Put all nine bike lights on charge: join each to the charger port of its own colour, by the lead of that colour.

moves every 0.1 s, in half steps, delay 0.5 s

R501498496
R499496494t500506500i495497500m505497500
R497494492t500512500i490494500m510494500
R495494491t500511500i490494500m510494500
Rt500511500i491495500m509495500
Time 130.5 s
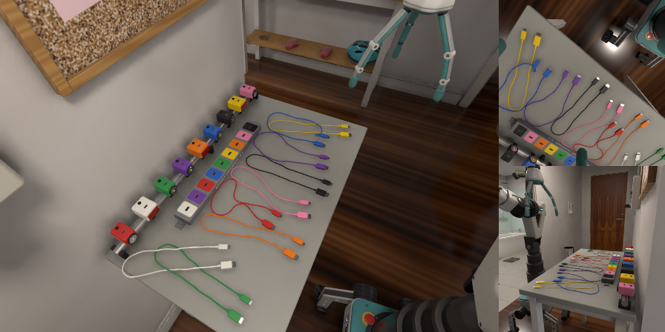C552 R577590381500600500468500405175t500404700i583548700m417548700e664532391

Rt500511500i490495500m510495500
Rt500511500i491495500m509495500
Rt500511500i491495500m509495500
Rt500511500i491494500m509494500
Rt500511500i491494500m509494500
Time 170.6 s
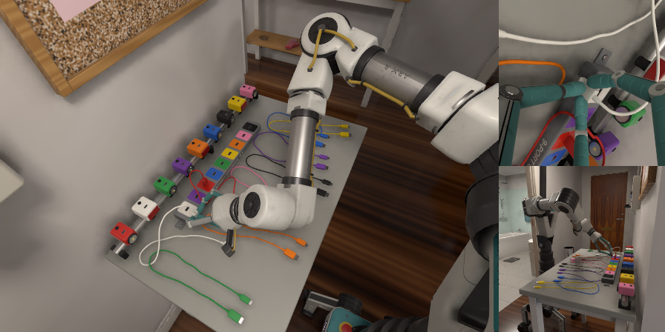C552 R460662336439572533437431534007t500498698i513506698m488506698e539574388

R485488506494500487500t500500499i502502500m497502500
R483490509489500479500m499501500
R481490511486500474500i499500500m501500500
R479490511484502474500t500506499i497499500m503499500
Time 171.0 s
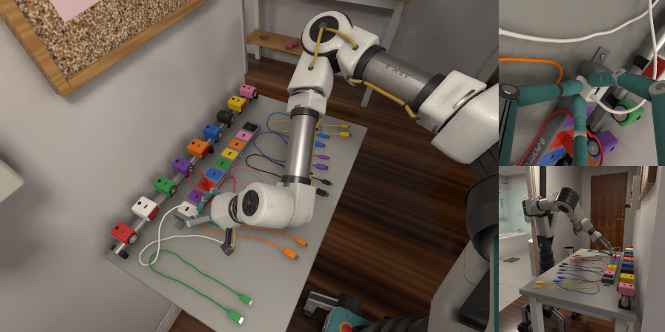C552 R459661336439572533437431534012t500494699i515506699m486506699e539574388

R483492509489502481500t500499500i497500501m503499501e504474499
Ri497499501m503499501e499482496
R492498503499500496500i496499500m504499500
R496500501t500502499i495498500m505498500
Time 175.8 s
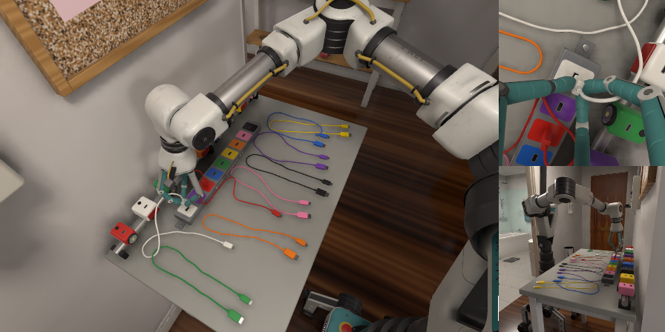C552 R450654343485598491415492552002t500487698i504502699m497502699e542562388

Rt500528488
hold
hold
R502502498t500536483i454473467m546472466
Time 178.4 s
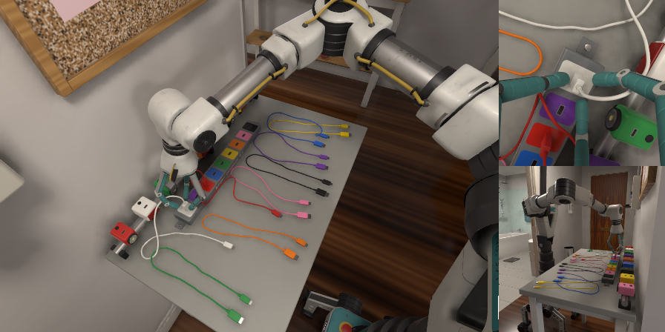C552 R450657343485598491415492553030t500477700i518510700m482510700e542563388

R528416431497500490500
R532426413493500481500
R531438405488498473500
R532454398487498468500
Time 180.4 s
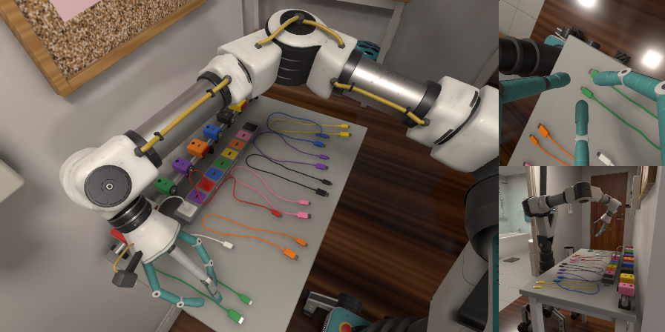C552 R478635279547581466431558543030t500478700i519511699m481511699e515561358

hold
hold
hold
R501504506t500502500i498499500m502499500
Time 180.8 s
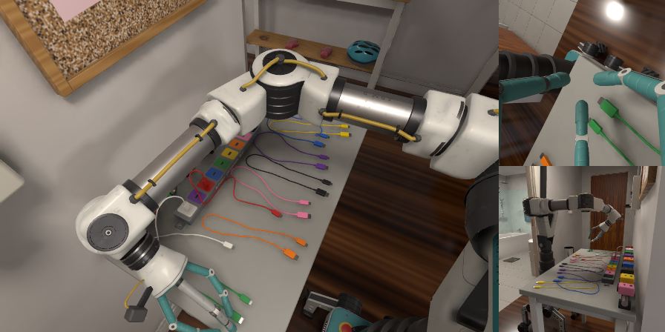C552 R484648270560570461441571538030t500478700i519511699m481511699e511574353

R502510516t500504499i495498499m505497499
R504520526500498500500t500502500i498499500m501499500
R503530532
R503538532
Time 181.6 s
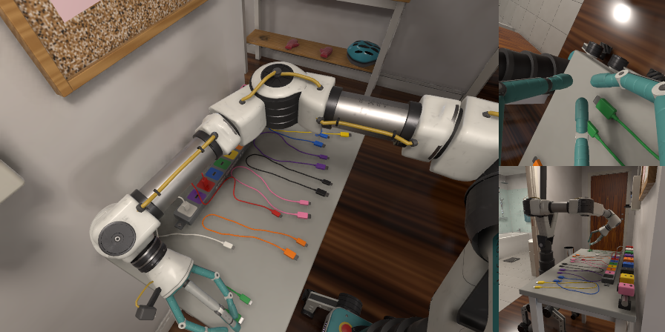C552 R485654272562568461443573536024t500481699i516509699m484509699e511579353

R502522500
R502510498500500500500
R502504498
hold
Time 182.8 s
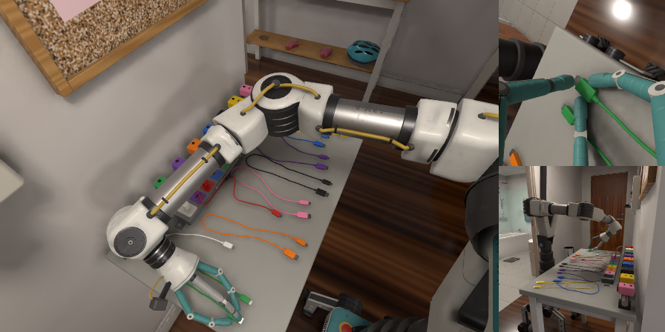C552 R485666277562568461442573536018t500485700i514507700m485507700e512586354

Rt500502500i498501500m502501500
Rt500503498i493498498m507498498
Rt500507497i487495496m512495496
Rt500510495i483492493m517492493
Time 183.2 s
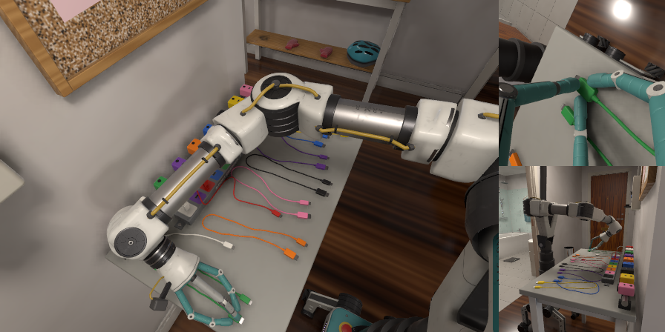C552 R485666277562568461442573536012t500492700i513506700m486506699e512586354

hold
Rt500506498i483493494
Rm517494494
hold
Ri483494493
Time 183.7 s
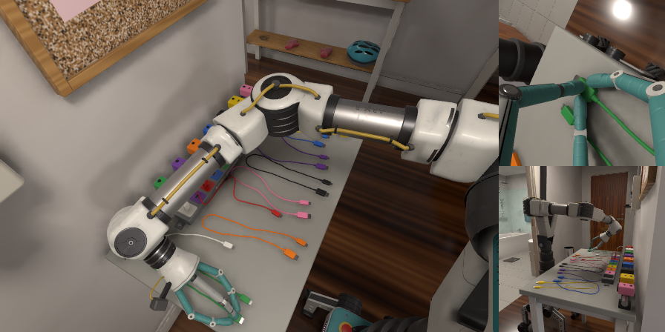C552 R485666277562568461442573536008t500497698i513505699m487505699e512586354

R502500498
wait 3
R502496498
R502488498t500505498i482495493m518495494
R502478498
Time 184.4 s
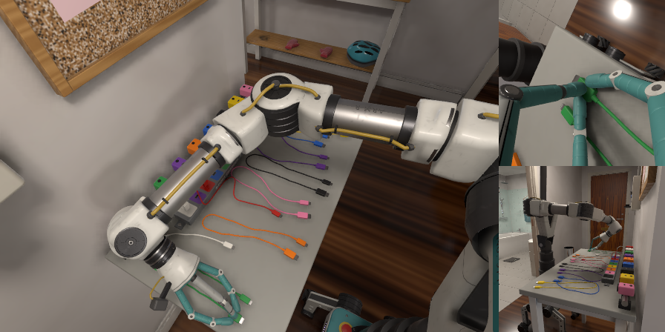C552 R485666277562568461442573536005t500499697i512504699m487504699e512586354

R500464498502500502500
R502448500503500506500
R503430504505498507500i482495493e509446517
R508414513508498513500m519495493e516426528
R509402523513498518500i482496493e526412537
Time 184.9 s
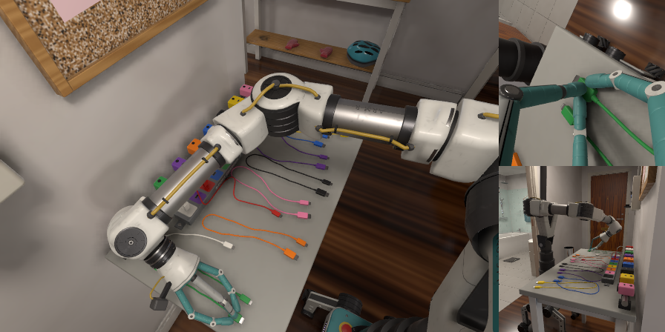C552 R485666278562568461442573536005t500499697i512504699m487505699e512586354

R513396534516498524500t500504499m518496494e539400547
R517396546518500528500
R519400560518498530500t500503499
R522408570518498530500
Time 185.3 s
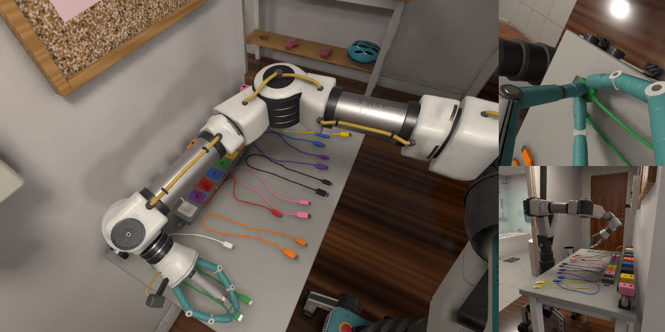C552 R485658278560570462440571537005t500500697i512505699m487505699e513580357

R524420581518498530500
R525430589520498529500t500504498i485493494m514494494e585424558
R526440595520498529500
R527450599520498529500
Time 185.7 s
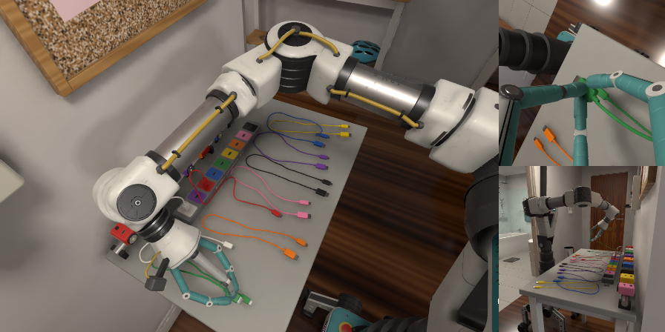C552 R486642284551580469431560542005t500500697i512505699m487506699e519564364

R527462603518498530500
R526472607518498530500m514496496
R526482609518500530500e603484558
R524490610520500529500e605496557
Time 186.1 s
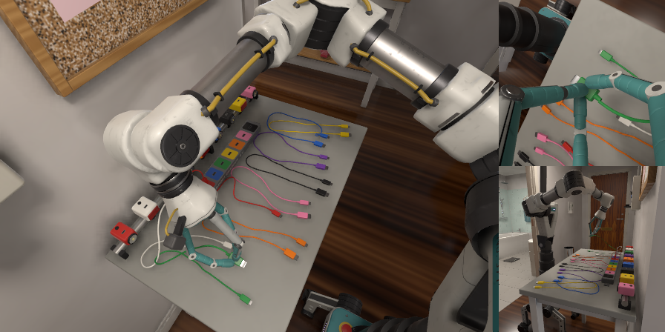C552 R489629298535591479422541546004t500502696i511504699m489504698e531549374

R524498608520498529500e607506555
R522506610520498529500e607520553
R518516611518498530500
R516524611518498530500
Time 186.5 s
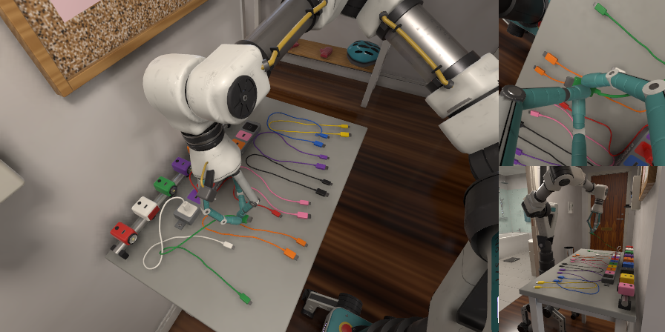C552 R492622317518598489415521549005t500505695i510500698m489502698e548542385

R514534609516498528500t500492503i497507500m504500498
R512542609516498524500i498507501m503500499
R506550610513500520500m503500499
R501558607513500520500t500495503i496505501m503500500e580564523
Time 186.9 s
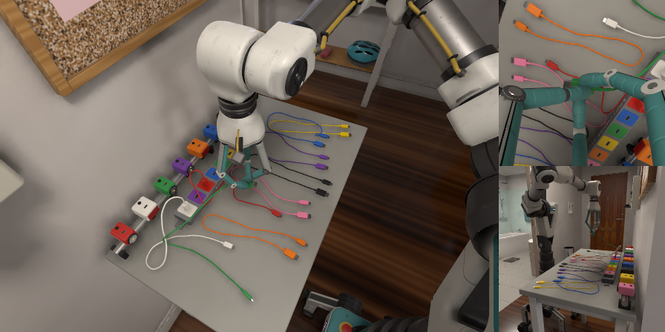C552 R494622337500600500413500550005t500505695i509497697m489503699e566542395

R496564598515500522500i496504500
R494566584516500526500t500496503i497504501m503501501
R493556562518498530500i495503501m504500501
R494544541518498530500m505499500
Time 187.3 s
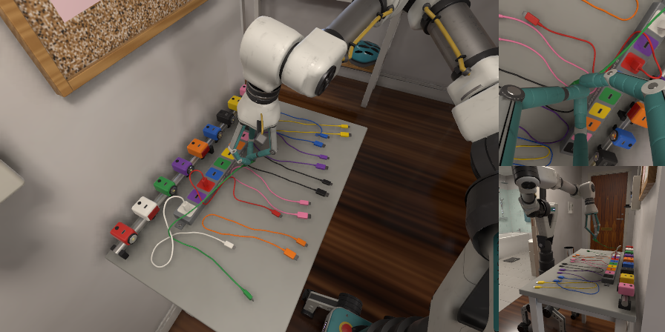C552 R495627358483598509414481548003t500503695i510498697m490504698e583551403

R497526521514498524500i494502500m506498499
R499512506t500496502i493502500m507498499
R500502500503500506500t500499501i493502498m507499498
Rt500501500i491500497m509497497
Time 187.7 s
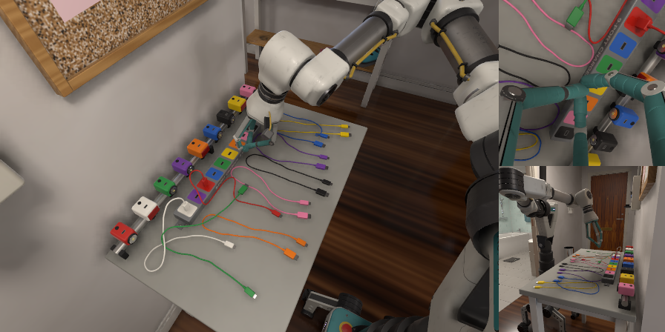C552 R494638376471594516418467546002t500502697i510500699m490504699e596561406

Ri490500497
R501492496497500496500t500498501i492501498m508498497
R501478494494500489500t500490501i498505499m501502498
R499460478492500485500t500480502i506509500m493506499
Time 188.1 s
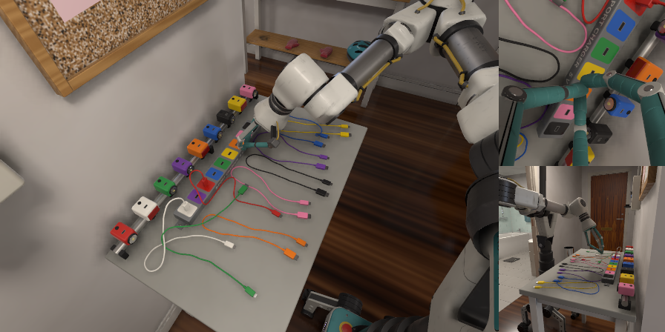C552 R492643382458588523423452542000t500501698i509499700m491503701e603569407

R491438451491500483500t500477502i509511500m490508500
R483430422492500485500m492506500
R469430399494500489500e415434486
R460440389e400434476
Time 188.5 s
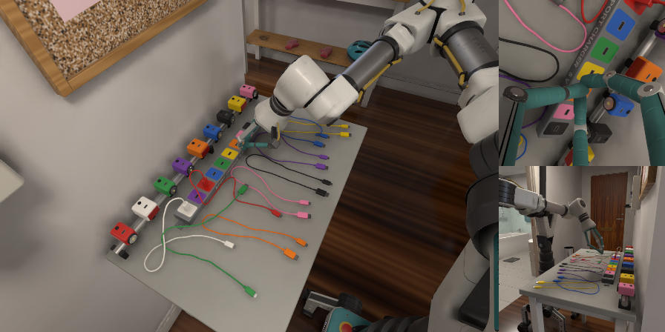C552 R492644382458588523423452542001t500502698i509499700m491503701e603569407

R450452382499500496500
R444460381497500496500
R438466382495500493500
R436472382494500489500e381452447
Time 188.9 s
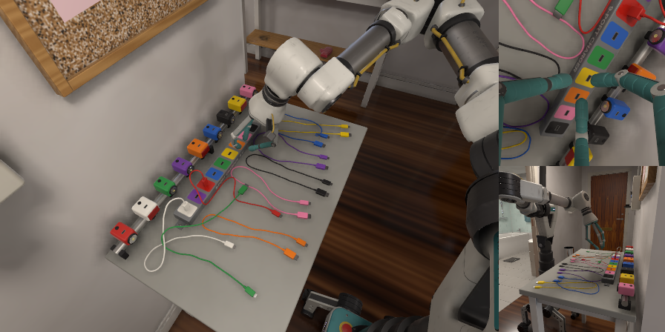C552 R492636376466592519419461544027t500479700i517510700m482510700e596562407

R432478383492500487500e380458437
R430480383492500487500e383466430
R427484385492500487500e386478426
R427488389492498487500e394490426
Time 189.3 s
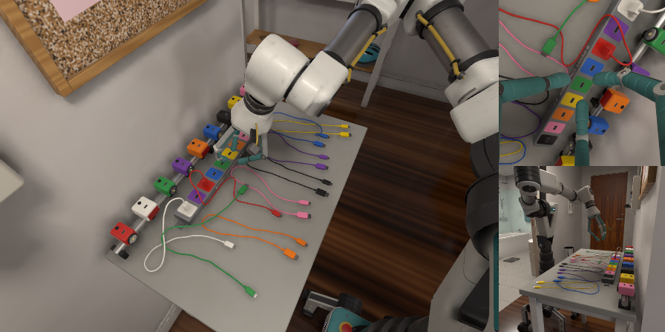C552 R484627356469593517418464545030t500478700i518510700m482511699e577551401

R428494397492498489500e402498425
R434498411493500491500e417502431
R443500427495500495500
R458500448497500496500
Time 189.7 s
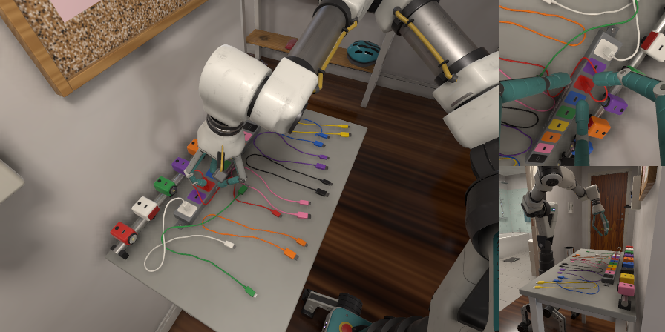C552 R473623336476596514416472546030t500478700i518510700m482511699e555543390

R478500471
hold
R499498496
hold
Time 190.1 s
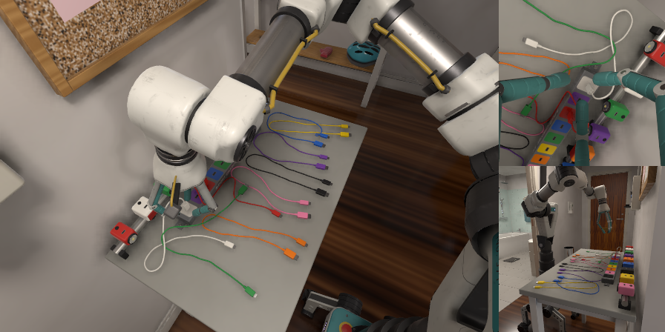C552 R461622318483598510414481547030t500478700i518510700m482511699e537541376

hold
R512498510498496498500
R524498523497490494500
R531498534495482491500
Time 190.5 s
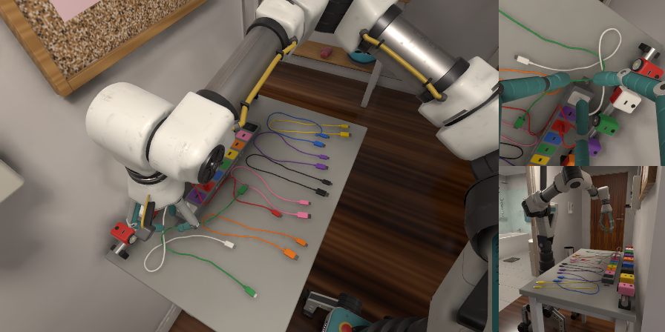C552 R456623312485599509413483547030t500478700i518510700m482511699e531542370

R534498538494476487500
R534496540493470481500
R538498541493466477500
R538498541492464475500
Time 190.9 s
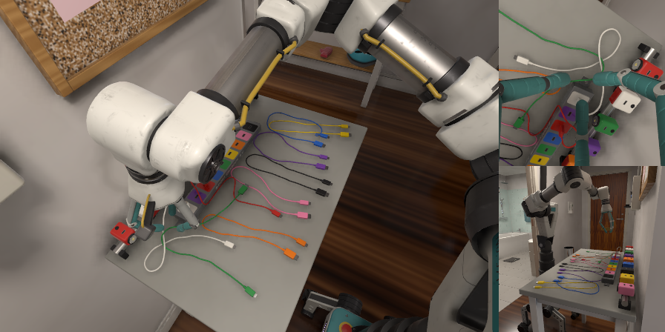C552 R456623312485599508413483547030t500478700i518510700m482511699e532542371

R540500541494462475500
R538502541496462474500e508514513
R538504539499462476500e505512509
R538506539499464476500e503512508
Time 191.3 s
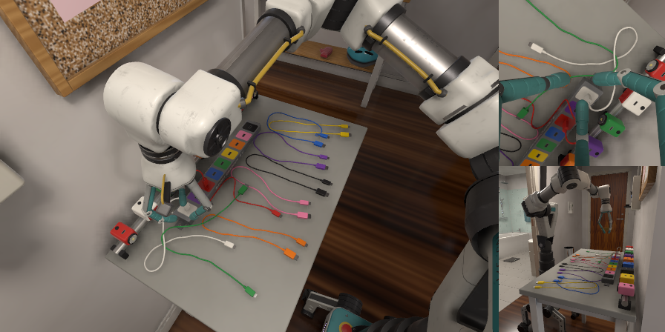C552 R462623318491600503407491536030t500478700i518510700m482511699e536545377

R538508539500464474500
R538508539500464474500
R538512537502462473500
R537516535504462475500
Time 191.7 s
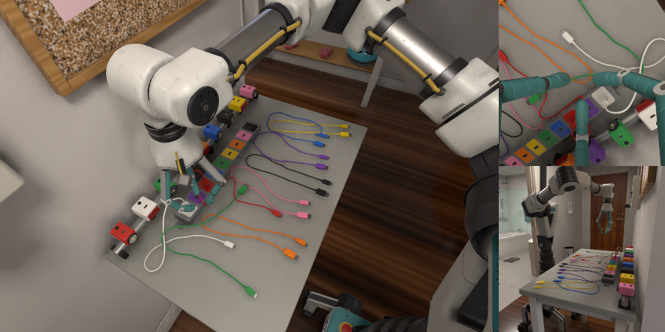C552 R470623326506600499401506514030t500478700i518510700m482511699e539548381

R535518535506462475500e490498489
R535520533509462476500e488484484
R535522533509464476500e489472479
R533526532511464476500e484476476
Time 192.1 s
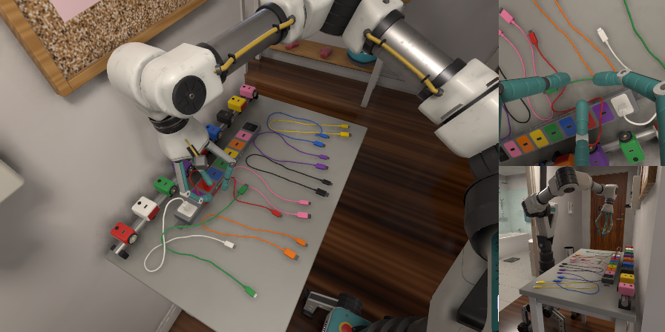C552 R477624333521598501402521493030t500478700i518510700m482511699e539550382

R533530532511464476500e482478474
R531536530513462478500e480478471
R528538528513462478500e479476467
R526542525515462480500e472484464
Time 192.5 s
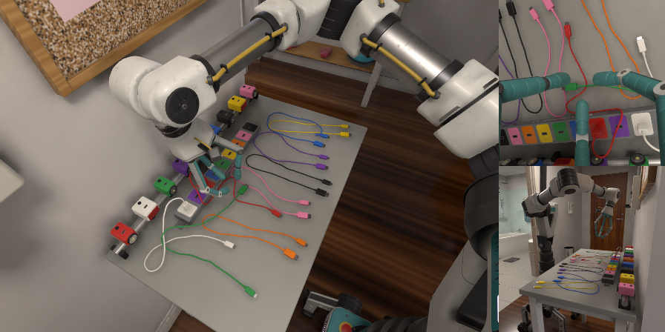C552 R484627341533594510411535472030t500478700i518510700m482511699e537550381

R524546523516462482500e469500468
R519550521517462481500e468514472
R517552518518464483500
R514552514516468486500
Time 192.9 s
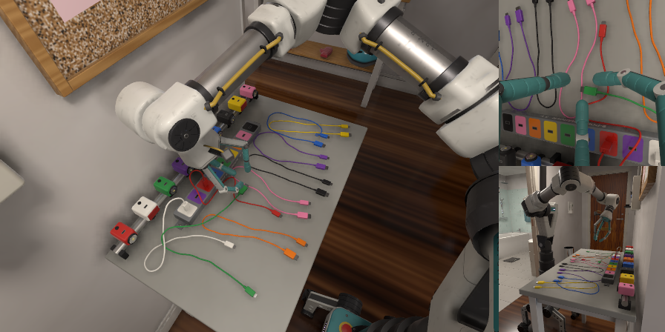C552 R490632348542587524424549457030t500478700i518510700m482511699e535546376

R510550511514472488500
R507544509513476490500
R505538505509482493500
R502524502
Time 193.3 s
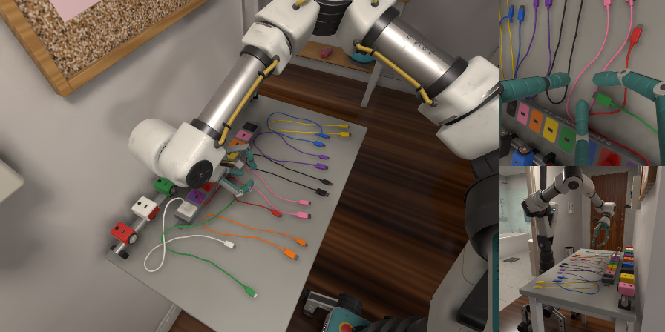C552 R494641354545578544444563446030t500478700i518510700m482511699e529545369

R502510500
hold
hold
hold
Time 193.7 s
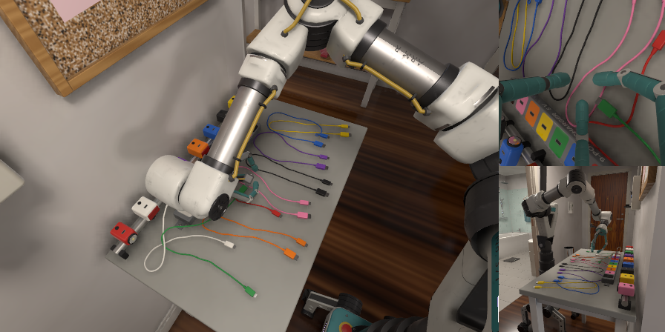C552 R496648357542571556457570443030t500478700i518510700m482511699e525549367

R494504499t500503500i497498500m502498500
R486512502502500500500t500503499i496498499m503498499
R474522504t500507498i491495497m508495497
R469530507t500501500i498499499m501499500
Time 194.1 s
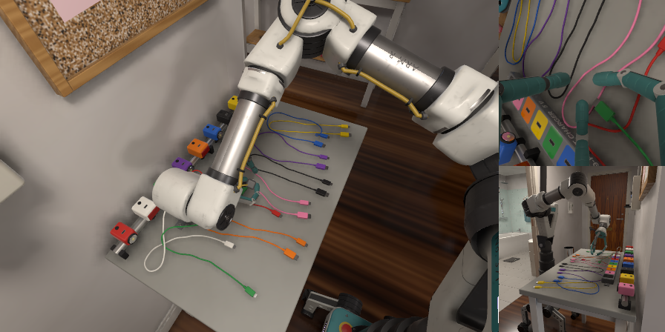C552 R496651358541569559461572443030t500478700i518510700m482511699e524551366

R468538505t500503499i495497498m504497499
R474544504t500499501i504502502m497502502
R482546503t500499501e482534486
R492542501
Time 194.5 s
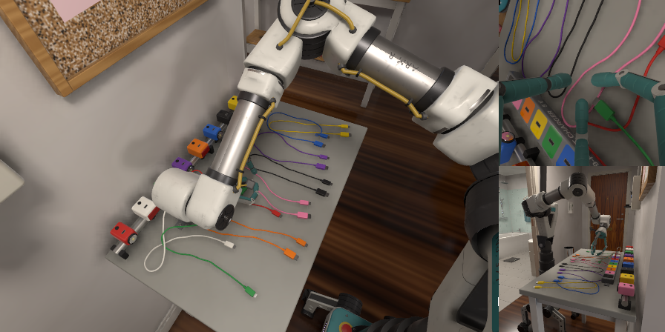C552 R495652358541569559461572443025t500481699i516509700m484509699e523552366

R498532498i501501500
R499520496
R500510498
hold
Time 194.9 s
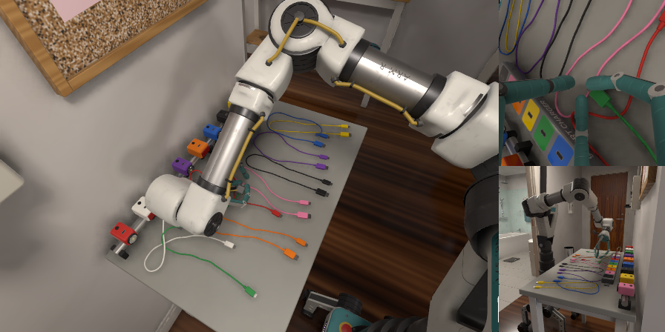C552 R490659359542569560461573444016t500484698i511506698m488507698e520558364

hold
Rt500502500i498499500m502500500
Rt500505500i496498500m504499500
Ri496498500
